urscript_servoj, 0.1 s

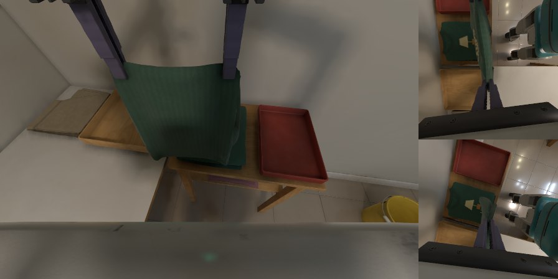R joints 130 15 -104 84 -52 92 155, 428 -39 1185, 0 0 -100, -100 0 0, 8. L joints 122 39 -93 95 -63 104 -31, 429 179 1185, -1 0 -100, -100 0 1, 8. Torso joints 404. Base. Head 0 56. Camera 141 0 1360, 56 0 -83, 0 -100 0
servoj([2.2719, 0.2617, -1.8191, 1.4708, -0.9020, 1.6083, 2.7103]) # right
rq_move(240) # right
servoj([2.1263, 0.6726, -1.6247, 1.6620, -1.0985, 1.8186, -0.5345]) # left
rq_move(240) # left
set_torso([0.404])
set_base([0.000, 0.000, 0.0000])
set_head([0.0016, 0.9786])

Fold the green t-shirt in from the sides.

servoj([2.2727, 0.2595, -1.8193, 1.4693, -0.9017, 1.6099, 2.7115]) # right
rq_move(239) # right
servoj([2.1268, 0.6752, -1.6237, 1.6647, -1.0987, 1.8173, -0.5351]) # left
set_base([0.002, 0.000, -0.0758])
set_head([0.0032, 0.9768])
